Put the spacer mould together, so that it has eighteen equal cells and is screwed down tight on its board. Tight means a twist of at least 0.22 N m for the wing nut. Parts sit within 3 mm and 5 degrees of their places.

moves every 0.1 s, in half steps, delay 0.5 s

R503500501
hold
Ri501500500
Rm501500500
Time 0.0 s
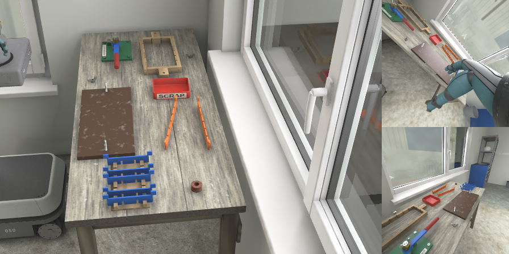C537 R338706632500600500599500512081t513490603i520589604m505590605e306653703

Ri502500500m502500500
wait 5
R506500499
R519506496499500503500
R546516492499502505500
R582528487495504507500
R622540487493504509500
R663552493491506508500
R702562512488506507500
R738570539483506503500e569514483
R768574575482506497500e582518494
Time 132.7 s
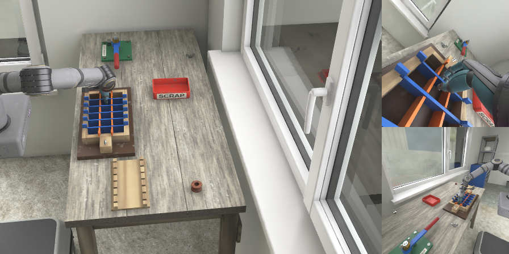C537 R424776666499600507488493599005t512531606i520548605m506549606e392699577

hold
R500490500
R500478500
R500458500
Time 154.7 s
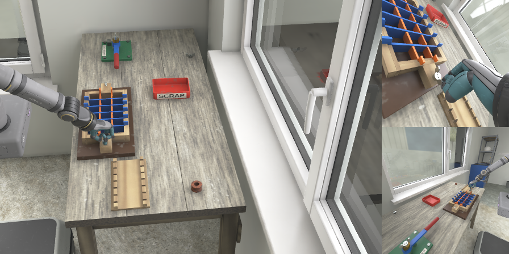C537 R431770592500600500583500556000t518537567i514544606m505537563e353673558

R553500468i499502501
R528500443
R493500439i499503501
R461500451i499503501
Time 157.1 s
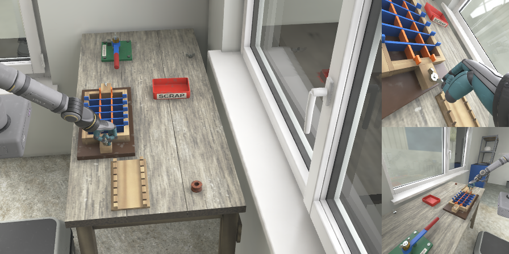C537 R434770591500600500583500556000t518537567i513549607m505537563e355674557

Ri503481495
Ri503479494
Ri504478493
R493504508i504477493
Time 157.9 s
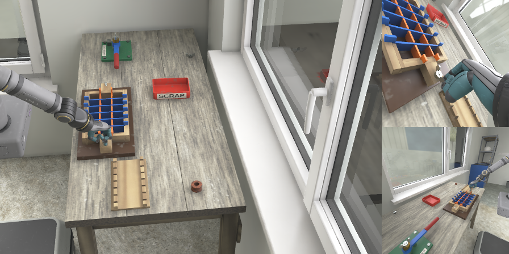C537 R431770591501600500583499555000t518537567i513552607m505537563e352673557

R513478499i503484492
R506468499i503488494
R503462501i502491496
R501450502i501497499
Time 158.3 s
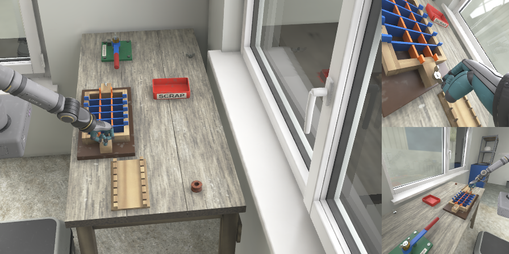C537 R434771591500600500583500556000t518537567i515540605m505537563e355675557

R501434502t500501500i499506502
R500426500i499506502
R500430500
R500448500i499504502
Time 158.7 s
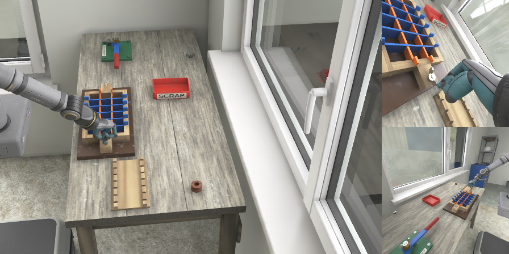C537 R436767591500600500583500556000t518536568i516532601m505537563e355674558

R502468499
hold
hold
hold
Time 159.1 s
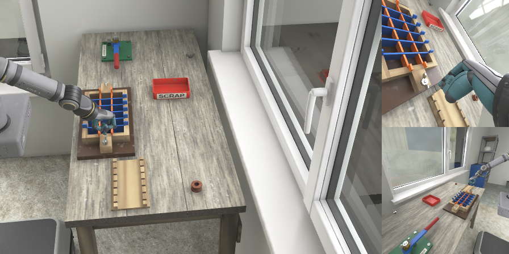C537 R436756591500600500583500556000t518537568i515538603m505537563e350670560

R501500502
hold
R501496502
R500482500e499486494
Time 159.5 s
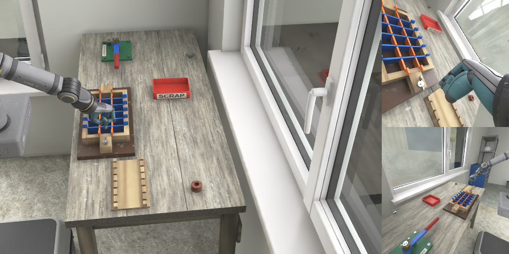C537 R436752591500600500583500556000t518537568i514540605m505537563e348669561

R500464500e499468494
R500446500e498450497
R500438500e497442499
R502438499e498442501
R502450499e502446499
R502468499e503464498
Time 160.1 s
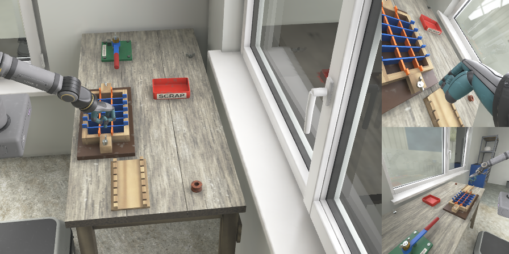C537 R436750591500600500583500556000t518537568i514540605m505537563e348667560

hold
hold
hold
hold
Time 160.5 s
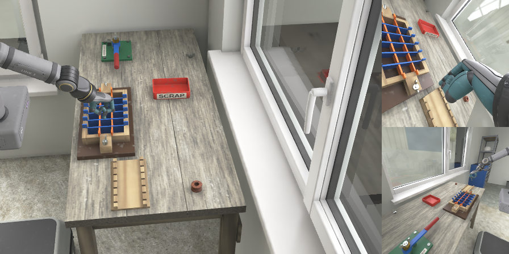C537 R436740591500600500583500556000t518537568i514540605m505537563e348658560

Rt500500501i500502501
Rt499499513i499513503m500500508
Rt497486531i500531504m499506525
Rt496462534i502537501m499529538
Rt497458522i504532498m500546532
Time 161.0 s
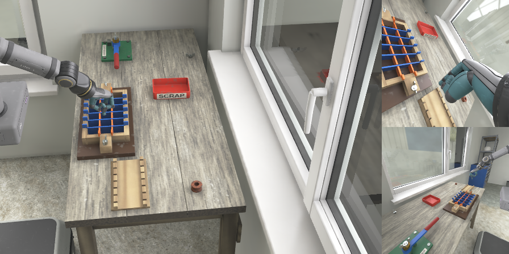C537 R436738591500600500583500556000t518537568i514540605m505537563e348655560

Rt498466506i505524496m501544516
Ri504515496m502527503
Rt499493498m501512499
hold
Rm500502500
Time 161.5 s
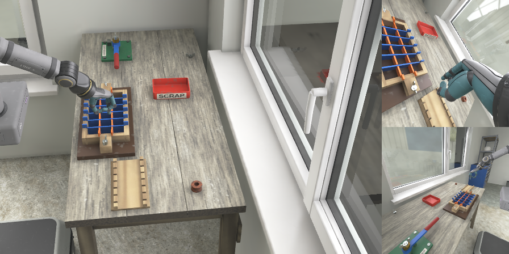C537 R436738591500600500583500556034t514515603i515570608m504552597e348655560

Rt500499500 B502504500
B505511500
B509519500
B513526499
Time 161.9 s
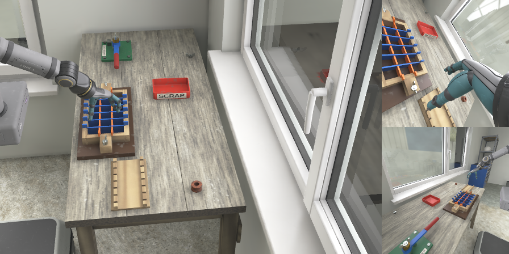C537 R436738591500600500583500556081t513491604i519586605m505588605e348655560

B517533499
B520540499
B522547499
B524552499
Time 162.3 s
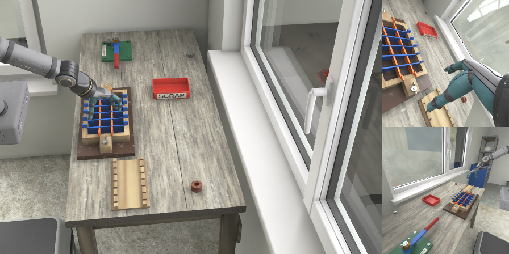C537 R437738594500600500583500556081t513489603i519586605m505590605e349655564

B527556499
B529559499
B530562499
R501500502 B531564499
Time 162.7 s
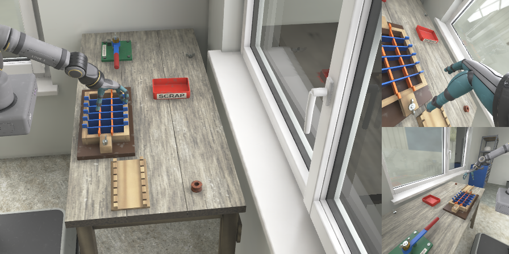C537 R442738609500600500583500556081t513490603i519586605m505590605e355655582

B531564499
B531564499
B531563499
B530561499
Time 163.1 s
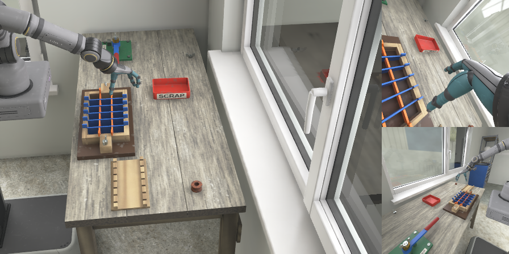C537 R450738635500600500583500556081t513490603i519586605m505590605e363655608

B528557499
B526553499
B523548499
B520543499
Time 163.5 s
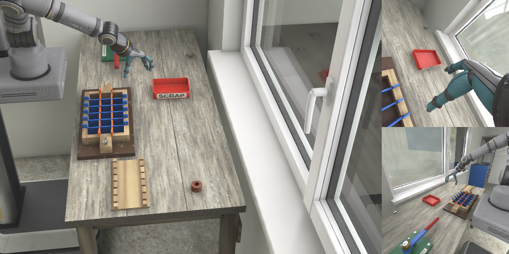C537 R460738664500600500583500556081t513490603i519586605m505590605e373655637

B517537499
B515530500
B511522500
B507514500
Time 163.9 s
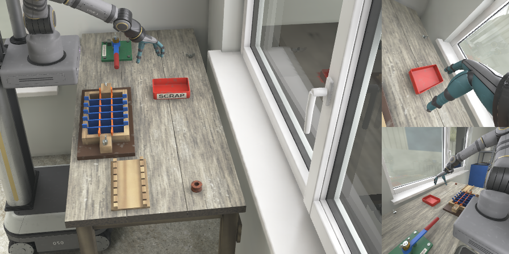C537 R469738689500600500583500555081t513490603i519586605m505590605e381655662

hold
hold
hold
hold
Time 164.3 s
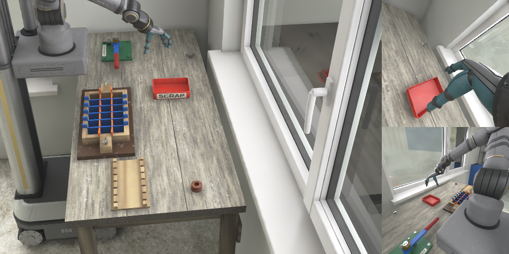C537 R474738705500600500583500555081t513490603i519586605m505590605e386655676

hold
R508504514500496500500t500504501i501498500m500495500
R514512529500492500500t500510501i501492500m500490500
R529522557500484500500t500511501i500491500m500488500
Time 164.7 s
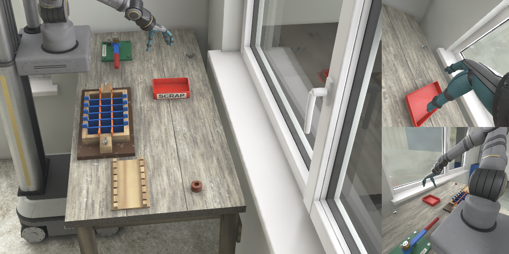C537 R475738707500600500583500555081t513490603i519586605m505590605e386655677

R541532583500478500500t500513500i500494499m500488500
R553538603500472500500t500511500i500493499m500488500
R559544616500468500500t500511500i500491499m500488500
R559546621500466500500t500510500i500490500m500489500
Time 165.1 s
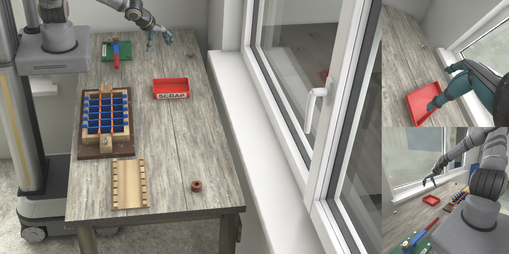C537 R475739708500600500583500556080t513492604i520583606m505587605e388656677

R560548623500464500500t500504500i500495500m500495500
R561548624500464500500t500503500i500495500m500497500
R561548624499466498500t500499500i500499500
R561548624499466498500t501509499i500495500m500495499
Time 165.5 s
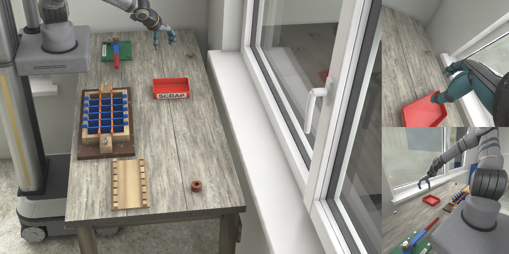C537 R481744720500600500575500566052t513507605i520572606m505571605e401660679

R558548624499466498500t500501500i500499500m500499500
R559548621500466500500t500507499i500496499m500497499
R556548616500468500500t499499500i500501500m500502500
R545552597502474499500
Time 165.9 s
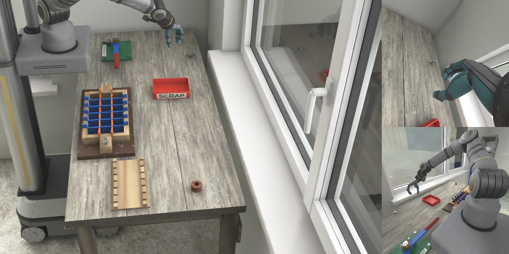C537 R491751740499600500561500579038t513514605i520564605m505564605e418670686

R533554573501480497500
R521548543501488497500t500498500
R511538523
R505524509
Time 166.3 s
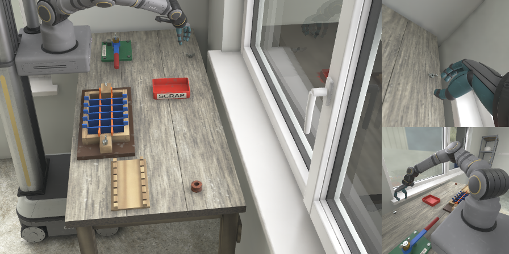C537 R501759760499600500545501589029t513519604i520561605m505561605e432684698

R501512502500498500500
hold
Rt500502500i500498500m500498500
Rt501507499i500496499
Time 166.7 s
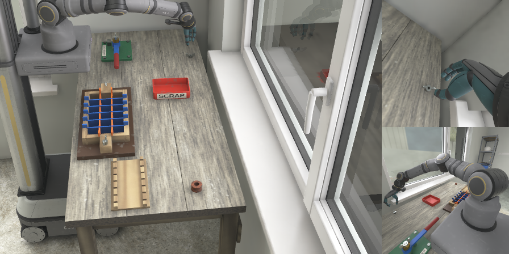C537 R506767771500600500535500594034t512516604i520562605m505563605e437695707

Rt500502500i500499500
Rt500507499i500496499m500497499
Rt500498500i500501500m500500501
Rt500498501m500500501
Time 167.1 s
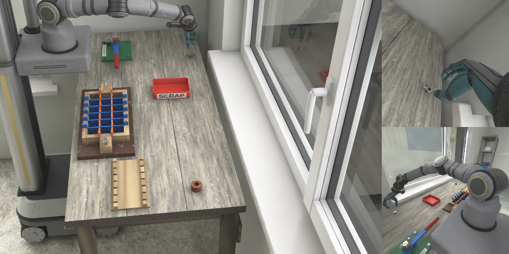C537 R506769772500600500534500594034t512516604i520562605m505563605e437696708

hold
hold
hold
hold
hold
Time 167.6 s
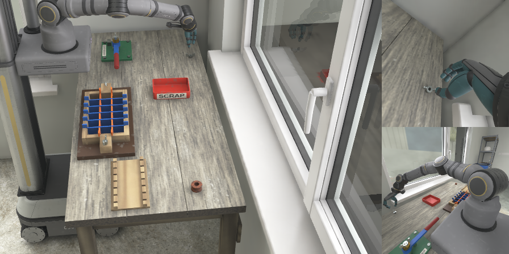C537 R506769772500600500534500594029t513519604i520560605m505560606e437696708

hold
R499510498500498500500
R499524498500496500500
R499546498500492500500
R499560498500490500500
R499564498
R499558498
R499544498
R500530500
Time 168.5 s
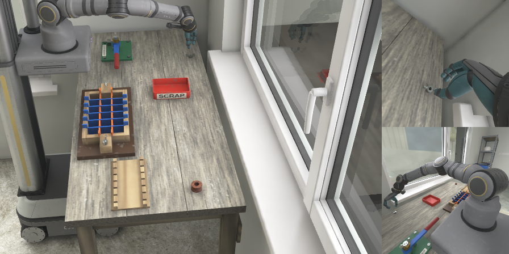C537 R506771772500600500533500594030t513518605i520561605m505560606e438698708

hold
hold
hold
Rm500501500
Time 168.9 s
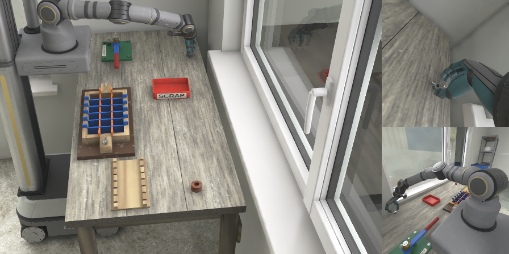C537 R506781772499600500529500596030t513518605i520561605m505560606e438705710

hold
hold
Rt500506500i500495501m500495500
Ri500490501
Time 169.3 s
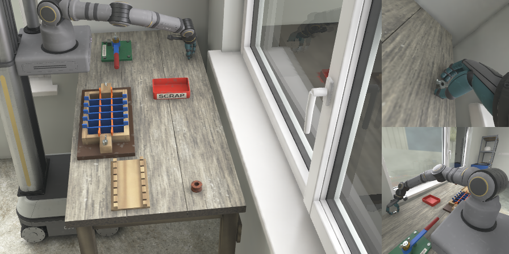C537 R506784772500600500529500596030t513518605i520561605m505560605e438707711

Rt500507500i500495500m500495500
Rt500506499i500494499m500495500
Rt500501499m500499500
Rt500508498i499494499m500497499
Rt501515495i499492497m500494497
Rt502519494i498490497m500492497
Rt502516495m500492497
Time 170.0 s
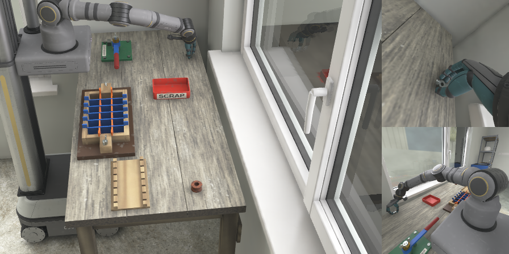C537 R506784772500600500529500596019t513524605i520555606m505555605e438707711

Rt502514496i499492498
Rt502515494i499491497m499492496
hold
Rt501515494i498492497
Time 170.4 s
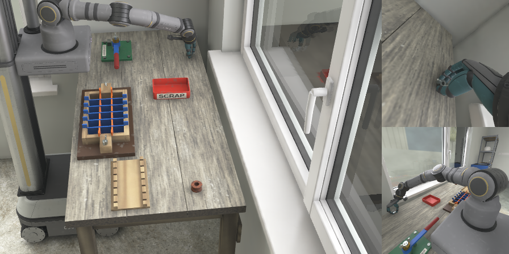C537 R506784772500600500529500596011t513528604i520550605m505553605e438707711

Rm500493497
hold
R501496497
R501490497
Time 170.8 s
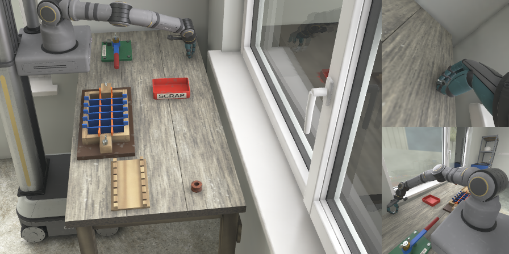C537 R506784772500600500529500596010t513528604i520549605m505553605e438707711

R501474497t501513496i499493498m500494498
R500456500t501510497i499495498m500495498
R500440500
R500428500
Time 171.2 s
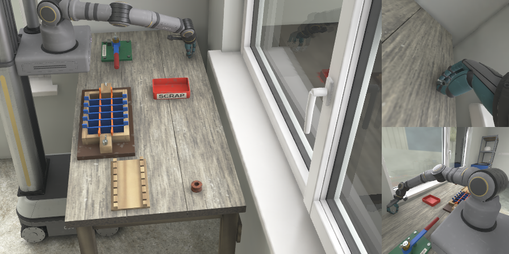C537 R506784772500600500529500596010t513528604i520549605m505553604e438707711

R500424500e495462484
R499426498e494462485
R499436498
R499450498
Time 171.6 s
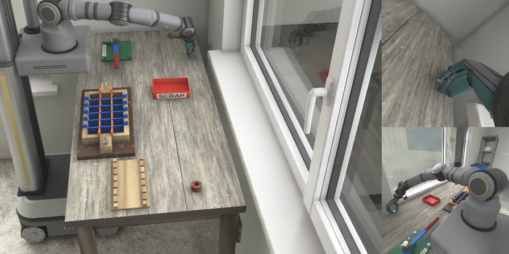C537 R506780772500600500529500596011t513528604i520550605m505553605e438703710

R500466500
hold
hold
hold
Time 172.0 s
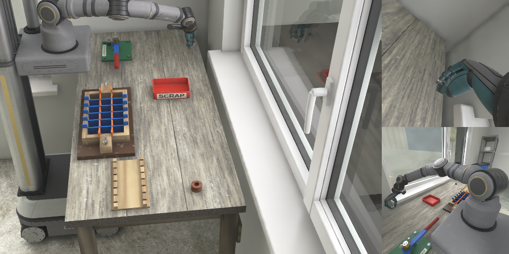C537 R506768772500600500529500596011t513527604i520550605m505553605e437696708

hold
hold
B496497500
B488491500
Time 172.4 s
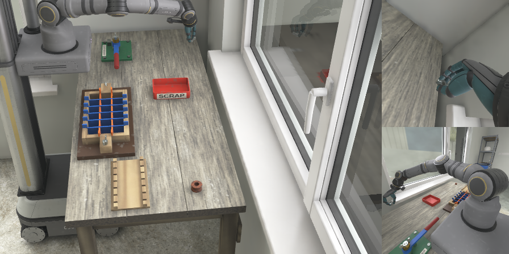C537 R506763772500600500529500596011t513527604i520550605m505553605e437694707

B478484500
B470478500
B463473500
B457469500
B451466500
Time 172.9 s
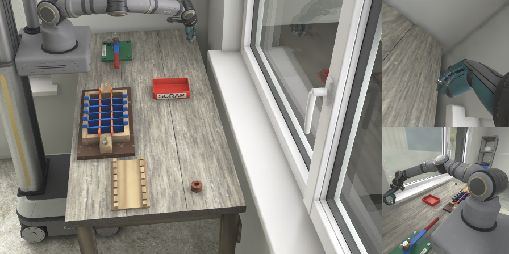C537 R506763771499600499529501596011t513527604i520550605m505553605e435694706

B448463500
B446461500
B445460500
B445460500
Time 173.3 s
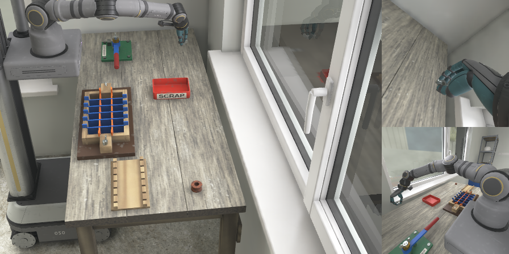C537 R493763759499600500529501596011t513527604i520550605m505553605e421694693

R499498498 B447462500
B451465500
B457469500
B463473500
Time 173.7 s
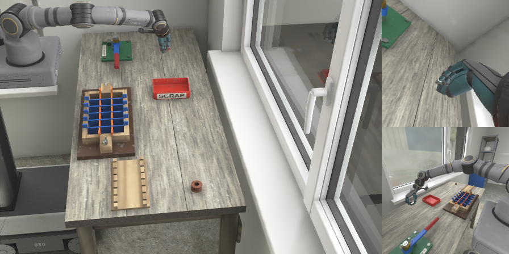C537 R473763740500600500529500596011t513527604i520550605m505553605e401694674

B470478500
B478484500
B487491500
hold
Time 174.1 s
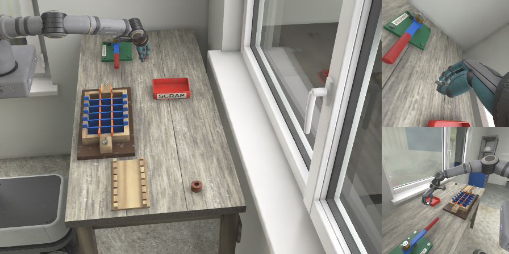C537 R452763722500600500529500596011t513527604i520550605m505553605e382694656

hold
hold
hold
hold
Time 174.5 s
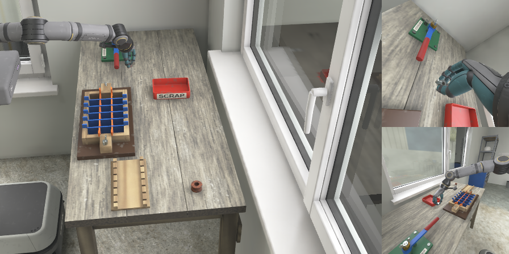C537 R442763712500600500529500596011t513527604i520550605m505553605e372694647

R489498490500502500500
R478498478500504500500
R459498457500510500500
R439498439501514502500
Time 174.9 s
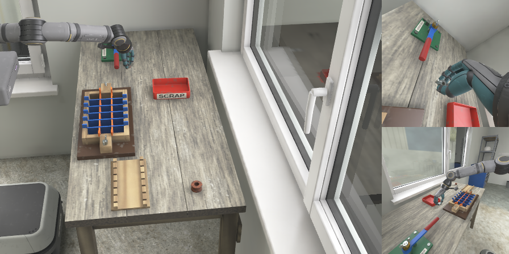C537 R442763712500600500529500596011t513527604i520550605m505553605e372694647

R421500424501516502500t501512496i499494498
R412502417501518502500t501514496i499493498
R418508423501516502500t501515495m500494498
R432516435502514503500t501516494i499492497m500493497
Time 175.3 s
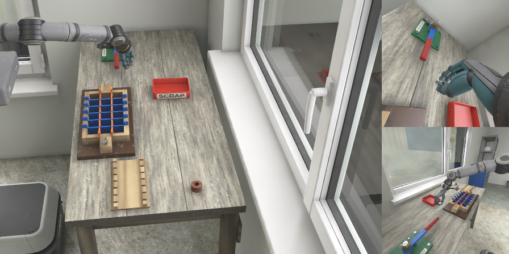C537 R440763710500600500530500595011t513527604i520550605m505553605e371691643

R454520457t501516494i498490497m500491497
R474520476501506502500
R488514488t501511497i498494498m499493498
R495508496t502510497m499494498
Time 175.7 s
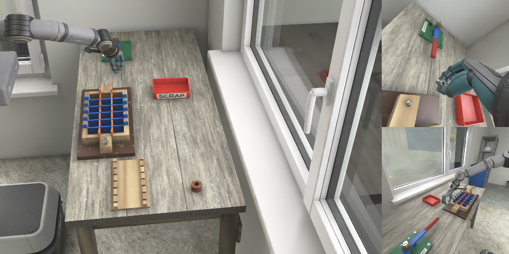C537 R428763698500600500539500592011t513528604i520550605m505553605e363681630

Rt502509498i499495498
Rt502508498i500496499m500496499
Rt502508498
Rt501507498i499497499m500497499
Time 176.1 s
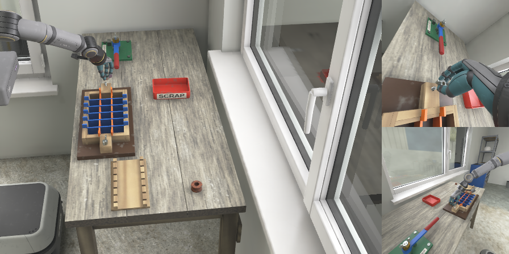C537 R421766691499600501544500590010t512528604i520549605m506553605e359679625

Rt501505499i499497499m500497499
Rt501504499i499498499m500498499
hold
Rt501504499
